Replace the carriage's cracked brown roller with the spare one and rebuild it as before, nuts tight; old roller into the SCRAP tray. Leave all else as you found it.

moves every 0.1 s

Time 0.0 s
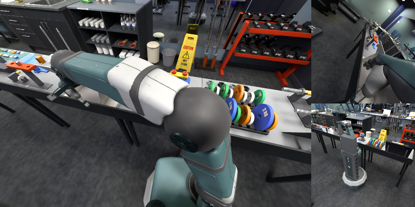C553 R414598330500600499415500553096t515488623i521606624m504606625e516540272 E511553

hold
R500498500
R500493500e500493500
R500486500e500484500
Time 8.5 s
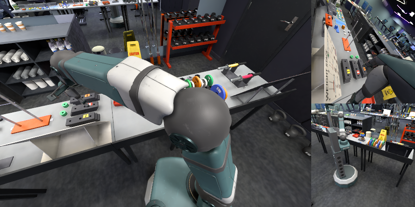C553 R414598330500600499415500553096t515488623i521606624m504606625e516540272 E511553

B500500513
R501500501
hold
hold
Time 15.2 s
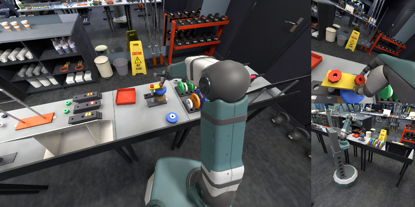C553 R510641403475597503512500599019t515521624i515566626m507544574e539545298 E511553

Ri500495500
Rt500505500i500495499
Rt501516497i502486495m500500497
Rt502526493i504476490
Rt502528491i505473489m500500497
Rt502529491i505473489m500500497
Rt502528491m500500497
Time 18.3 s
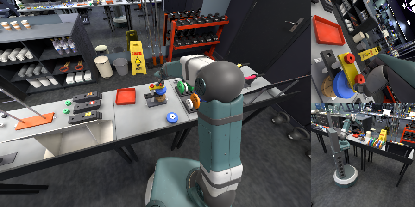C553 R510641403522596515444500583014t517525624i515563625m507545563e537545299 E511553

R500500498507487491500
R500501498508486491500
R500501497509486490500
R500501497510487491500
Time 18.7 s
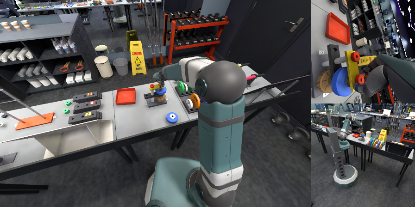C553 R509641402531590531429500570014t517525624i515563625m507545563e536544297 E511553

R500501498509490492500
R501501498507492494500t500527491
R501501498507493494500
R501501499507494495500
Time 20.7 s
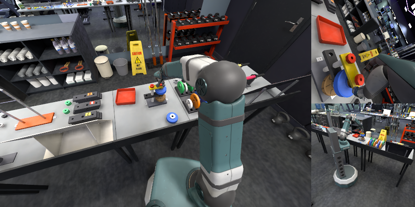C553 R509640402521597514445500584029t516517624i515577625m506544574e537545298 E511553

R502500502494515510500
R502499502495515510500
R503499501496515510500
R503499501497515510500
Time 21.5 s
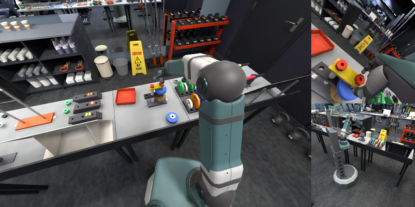C553 R510640402500600500478500598028t516517624i515577625m506543574e538546299 E511553

R501500500500500500500
hold
R501500498
R500500495
R494500489500498500500
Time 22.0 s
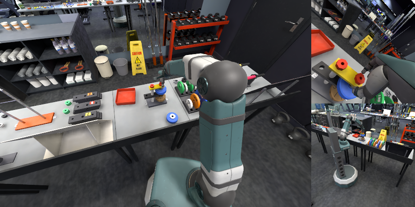C553 R510640401500600500478500598028t516517624i515577625m506543574e538545298 E511553

R488500482500497500500
R492499478500497500500
R501499476500499500500
R513500481500502500500i500496500
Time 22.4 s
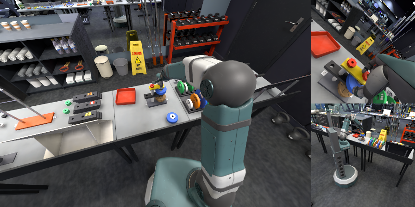C553 R508640393500600500475500597030t516517624i516580625m506543574e538542293 E511553

R521500489500504500500i499495500
R524500502499505500500i498496500
R521500514499504500500i498500501
R511500522i498503501
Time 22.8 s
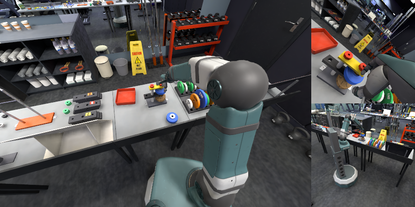C553 R515640392500600500480500598025t516517624i516571625m506543574e540541292 E511553

R500500525i498505501
R489501521500499500500i499507500
R480501512500497500500i500506500
R478500498501496500500i501504500
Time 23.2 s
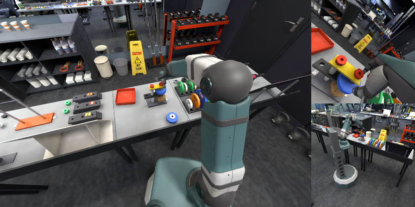C553 R512640400500600500478500598029t516517624i514577626m506543574e538544297 E511553

R481499487501496500500
R491499480i501499500
R501500477
R513500481499501500500i500496500
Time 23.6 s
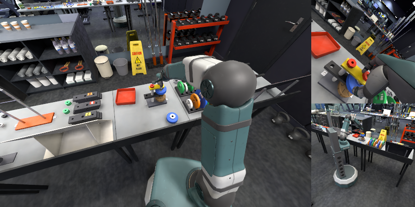C553 R508640393500600501475499597030t516517624i516581626m506543574e538542292 E511553

R521499489499503500500i500495499
R525500503499505500500i498496499
R522500515500505500500
R511501522500503500500i498503500
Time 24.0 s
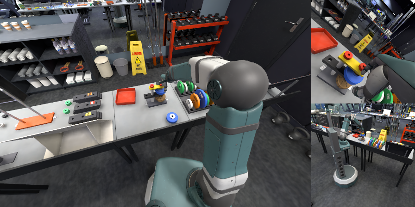C553 R515640392500600500479500598026t516517624i516571624m506543574e540541292 E511553

R500501525i498505501
R489500520500499500500i499507501
R480500511500497500500i500506501
R478499498500496500500
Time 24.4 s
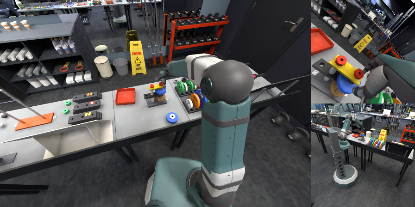C553 R512640399500600500478500598029t516517624i514578625m506543574e538544297 E511553

R481500487500496500500
R491499480
R502500477i501497500
R513500482500501500500
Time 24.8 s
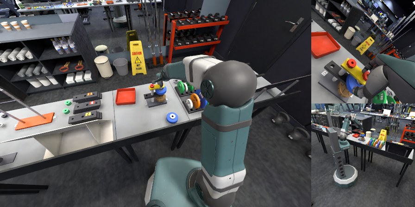C553 R508640393500600500475500597031t516517624i515581626m506543574e538541292 E511553

R522500490500503500500i500495499
R525500503500505500500i498496499
R522500515500505500500
R514500525499504500500
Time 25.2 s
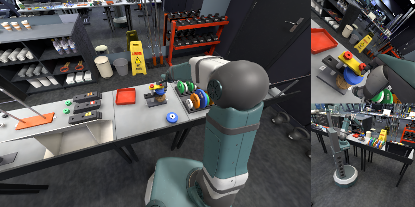C553 R515639392500600501479499598025t516517624i516571624m506543574e540541292 E511553

R504501529t499504501i499500501
R489501524500499500500
R478500515501496500500t500504500
R483499506t501504499i501496499
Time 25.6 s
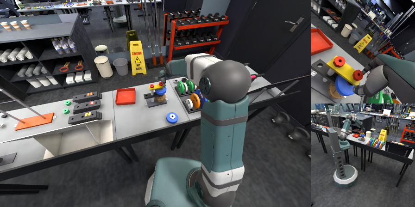C553 R512640401500600500479500598022t515520625i515572626m506543574e538545298 E511553

R493500502500499500500t500502500i500499500
hold
hold
R504500501
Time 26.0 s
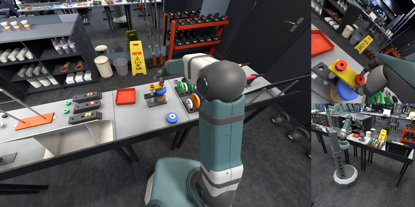C553 R510640402500600500478500597020t515522625i515571626m506543574e538545299 E511553

R508500501500501500500
R509500498500502500500
R505500494
R493500493500498500500
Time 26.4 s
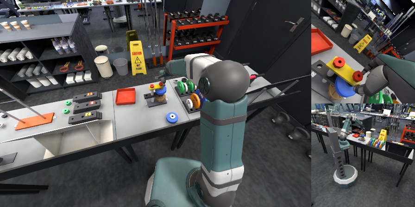C553 R513640401500600500479500598020t515522625i515571626m506543574e539545298 E511553

R483500495500496500500
R484500503
R492500511
R507500512500502500500
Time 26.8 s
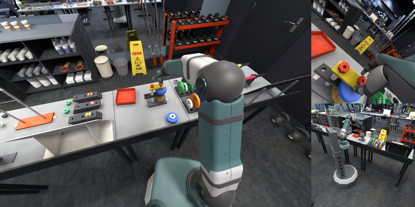C553 R508640402500600500476500597020t515522625i515572626m506543574e537546300 E511553

R517500507500503500500
R516499497500503500500
R508500489500501500500t499504499
R493500487500498500500t500502500
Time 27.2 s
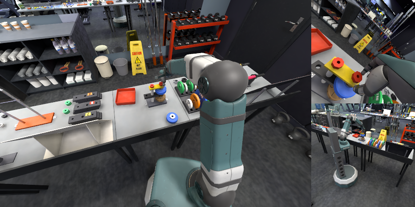C553 R513640402500600500479500598020t515522625i515571626m506543574e539545298 E511553

R482500492500496500500
R484500503
R493500512i501495499
R506500512500502500500i501498500
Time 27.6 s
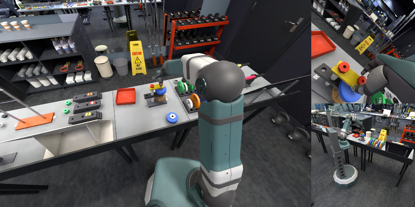C553 R508640402500600500476500597019t515523625i515571625m506543574e537546300 E511553

R516500507500503500500
R516500497501503500500
R509500489t498503499i499500500
R494499487500498500500
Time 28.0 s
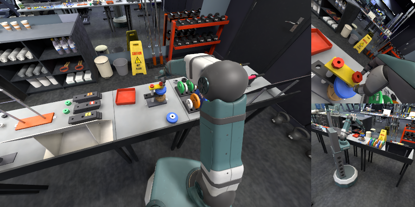C553 R513640402500600500479500598020t515523625i516571626m506543574e539545298 E511553

R483500492500496500500
R483501503
R491500511t500499500i501496499
R506500512499502500500
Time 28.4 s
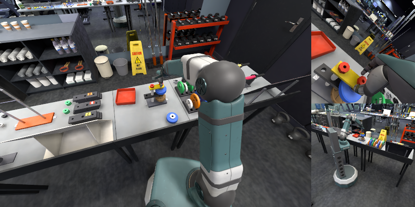C553 R508640402500600500476500597020t515523624i515572626m506543574e537546299 E511553

R517500507500503500500
R517499497500503500500t500502500
R508499489500501500500t500503500
R493500488500498500500t500502500
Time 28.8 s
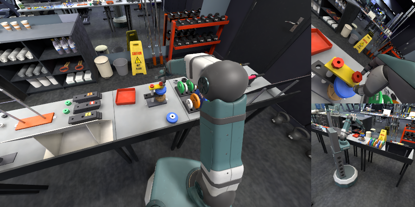C553 R513640402500600500479500598020t515522625i515571625m506543574e538545298 E511553

R483500493500496500500
R484501503
R492501511
R506500512500501500500
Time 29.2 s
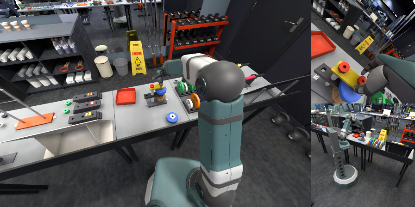C553 R508640402500600500476500597020t515523625i515571625m506543574e537546300 E511553

R517500507500503500500
R517499497
R508500488
R493500487500499500500
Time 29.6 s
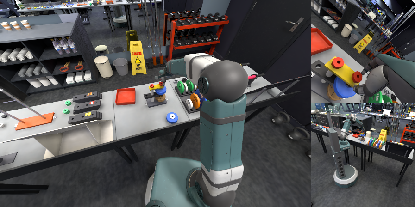C553 R513640402500600500479500598020t515522625i515571625m506543574e538545298 E511553

R483500493500497500500
R484500503500497500500
R491500511
R506500512500502500500i500498500
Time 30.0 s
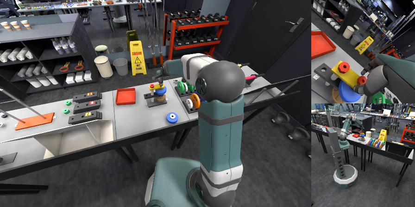C553 R508640402500600500476500597020t515523625i515571625m506543574e537546300 E511553

R517500507500503500500
R517499497500503500500
R508500489
R493500488500498500500
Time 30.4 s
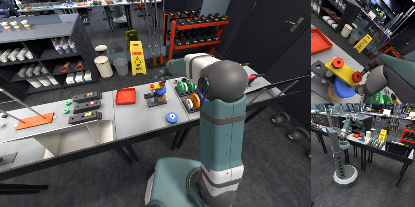C553 R513640402500600500479500598020t515522625i515571625m506543574e538545298 E511553

R483500493500496500500
R484500503500497500500
R492500511
R506500512500502500500
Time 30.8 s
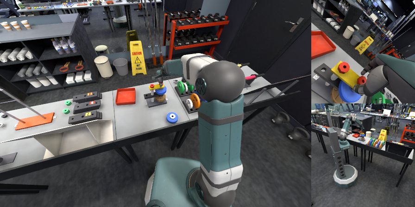C553 R508640402500600500476500597020t515523625i515571625m506543574e537546300 E511553

R517500507500503500500
R517500497500503500500
R509500488500501500500
R493500487500498500500
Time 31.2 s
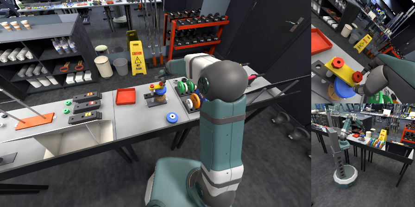C553 R513640402500600500479500598020t515522625i515571625m506543574e538545298 E511553

R482499493500496500500
R484500504
R492500511
R506500512500502500500
